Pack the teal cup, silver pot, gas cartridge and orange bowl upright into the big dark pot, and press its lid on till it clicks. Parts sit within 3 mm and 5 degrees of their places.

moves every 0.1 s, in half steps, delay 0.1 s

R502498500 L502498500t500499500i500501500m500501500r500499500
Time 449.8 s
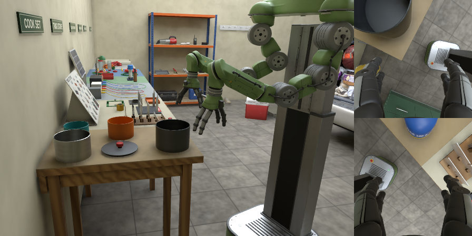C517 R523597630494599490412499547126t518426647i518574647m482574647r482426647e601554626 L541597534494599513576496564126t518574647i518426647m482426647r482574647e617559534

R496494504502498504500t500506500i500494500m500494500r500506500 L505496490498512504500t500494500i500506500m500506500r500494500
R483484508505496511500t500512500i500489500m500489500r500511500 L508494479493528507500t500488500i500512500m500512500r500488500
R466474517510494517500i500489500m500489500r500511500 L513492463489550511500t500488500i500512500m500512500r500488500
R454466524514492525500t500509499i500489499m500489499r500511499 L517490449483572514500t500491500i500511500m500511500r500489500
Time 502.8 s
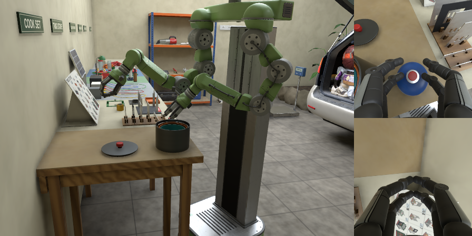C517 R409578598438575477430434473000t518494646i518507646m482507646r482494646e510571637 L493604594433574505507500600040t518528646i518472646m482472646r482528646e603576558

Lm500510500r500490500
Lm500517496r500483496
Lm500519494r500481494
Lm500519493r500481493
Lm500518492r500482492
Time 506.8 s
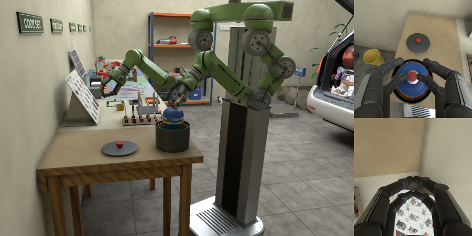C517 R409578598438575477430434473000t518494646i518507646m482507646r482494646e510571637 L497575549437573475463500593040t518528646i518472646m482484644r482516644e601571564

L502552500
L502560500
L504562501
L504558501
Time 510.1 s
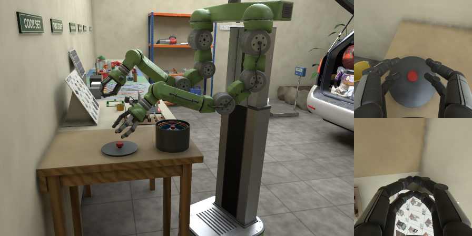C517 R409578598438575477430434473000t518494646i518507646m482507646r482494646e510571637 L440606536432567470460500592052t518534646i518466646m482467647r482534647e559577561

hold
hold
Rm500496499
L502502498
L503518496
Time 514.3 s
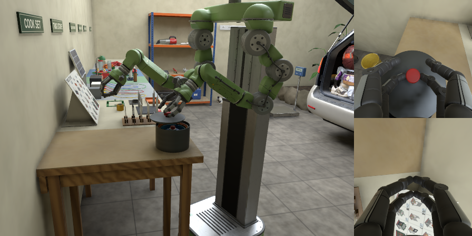C517 R409578598438575476430434473000t518494646i518507646m482507646r482494646e510571637 L493585548431566471461500592052t518534646i518466646m482479645r482521645e606576563

L520506505
hold
hold
L502514502
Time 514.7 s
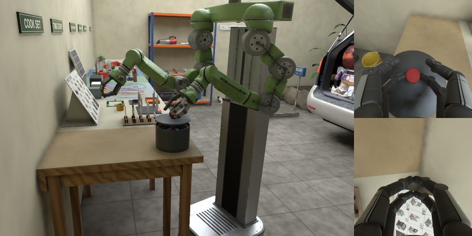C517 R409578598438575477430434473000t518494646i518507646m482507646r482494646e510571637 L498587549431566471460500592052t518534646i518466646m482479645r482521645e612576562

L502528500
L504530501
L504522501
L502512502
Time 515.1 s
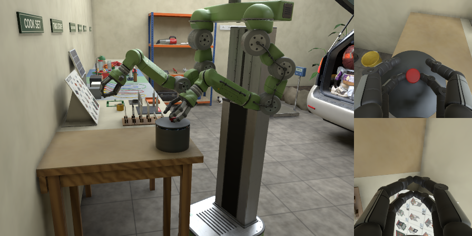C517 R409578598438575477430434473000t518494646i518507646m482507646r482494646e510571637 L498592549431567470460500592052t518534646i518466646m482479645r482521645e613576562

hold
hold
L502506500
Rr500504499 L502512500
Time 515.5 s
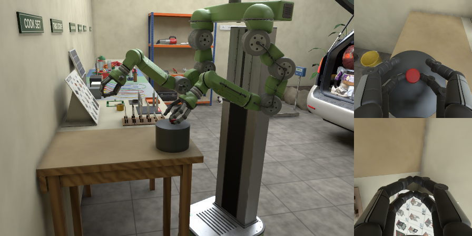C517 R409578598438575477430434473000t518494646i518507646m482507646r482494646e510571637 L498593549431566471460500592052t518534646i518466646m482479645r482521645e614577562

L502516502
L502520500
Ri500496498 L502524500
L502524500
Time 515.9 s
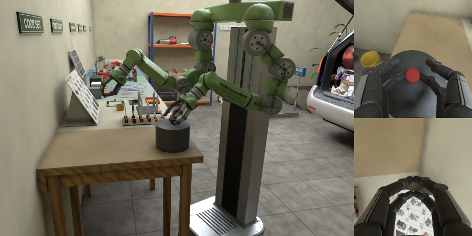C517 R409578598438575476430433473000t518494646i518507646m482507646r482494646e510570637 L498594549431566470460500592052t518534646i518466646m482479645r482521645e614577562

L502526500
hold
L502526500
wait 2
L502514500
L502502500
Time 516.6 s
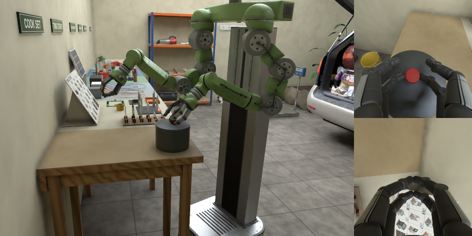C517 R410578598438575476430433473000t518494646i518507646m482507646r482494646e510571637 L498594549430565470461500592052t518534646i518466646m482478644r482520644e614577562

Ri500497499 L502498500
L502496500
hold
hold
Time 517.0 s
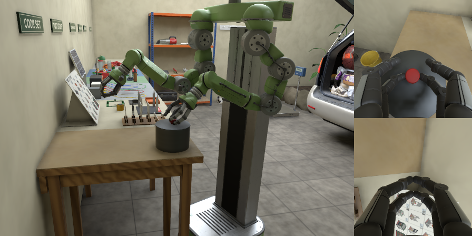C517 R409578598438575477430434473000t518494646i518507646m482507646r482494646e510571637 L498594549432567471460500592052t518534646i518466646m482478645r482520645e614577562

hold
hold
Rt500496502i500503501m500502501r500497501 L502500502m500510497r500491497
Rt500473507i500529507m500528507r500471507 Lm500501500r500499500
Rt500445505i500558504m500556504r500442504 Lt500501500i500499500m500499500r500501500
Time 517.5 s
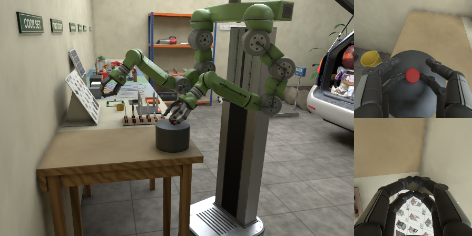C517 R409578598438575477430434473000t518492647i518508647m482508647r482493647e510571637 L498594549431566471460500592052t518534646i518466646m482478645r482521645e614577562

Rt500437499i500564499m500563499r500436499 L502496500t500502500i500498500m500499500r500502500
Rt500455494i500545494m500545494r500454494 L502482500t500503500i500497500m500498500r500502500
L502464500t500504500i500496500m500498500r500502500
Ri500506497 L504442503t500509500i500491500m500486501r500513501
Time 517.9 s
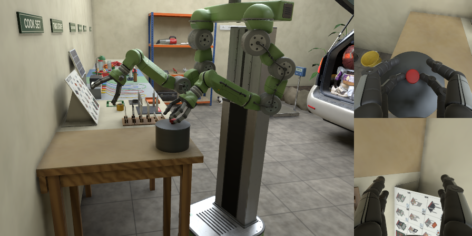C517 R409578598438575477430434473126t518428648i518572649m482570649r482430649e510571637 L498591549431567471460500592055t518536646i518464646m482476645r482523645e613577562

L508424503t500513500i500487500m500479501r500522501
L513414506t500517500i500483500m500475501r500526501
L519416509t500518500i500481500m500477500r500525500e476486499
Rt500501500i500499500 L529434512t500518500i500481500m500479500r500522500e486490496
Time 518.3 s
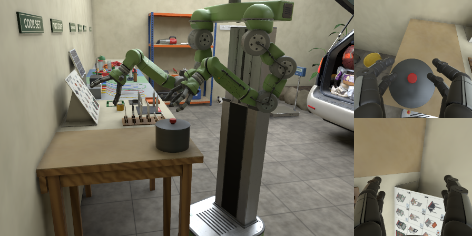C517 R409578598438575477430434473126t518425647i518575647m482574647r482426647e510571637 L500575550431566471461500592085t518551646i518450647m482455647r482545647e609574562

L533452513t500515501i500481500m500480500r500520500e497494494
L531472512t500512501i500485500m500481500r500519500e505498493
L527486512t500506501e507502491
Lt500505500e505502495
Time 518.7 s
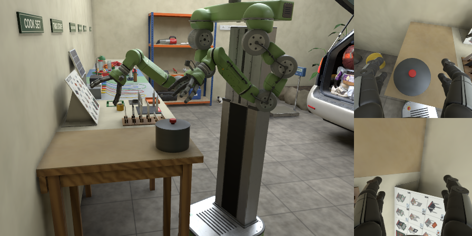C517 R409578598438575477430434473126t518426647i518574647m482574647r482426647e510570637 L506566552431566471461500592126t518570647i518428647m482429647r482571647e608572561

L506500503t500503499
hold
hold
hold
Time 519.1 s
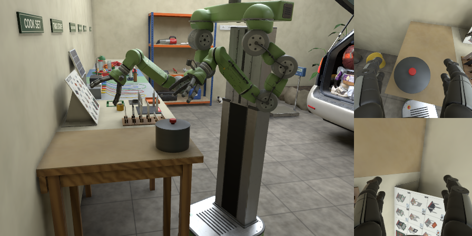C517 R409578598438575477430434473126t518426647i518574647m482574647r482426647e510571637 L507566553431567471460500592126t518574647i518426647m482426647r482574647e609573560

hold
R504498503
hold
hold
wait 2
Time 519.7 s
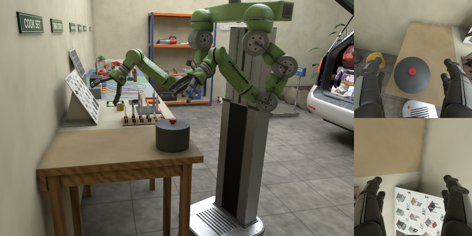C517 R409578598438575477430434473126t518426647i518574647m482574647r482426647e510571637 L507566553431567471460500592126t518574647i518426647m482426647r482574647e609573560

hold
hold
hold
hold
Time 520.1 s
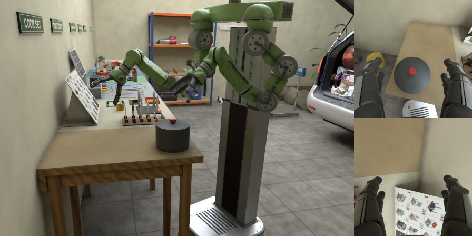C517 R409578598438575477430434473126t518426647i518574647m482574647r482426647e510571637 L507566553431567471460500592126t518574647i518426647m482426647r482574647e609573561

hold
hold
hold
hold
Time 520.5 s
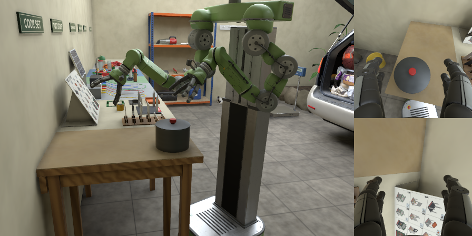C517 R409578598438575477430434473126t518426647i518574647m482574647r482426647e510571637 L507566553431567471460500592126t518574647i518426647m482426647r482574647e609573561

done
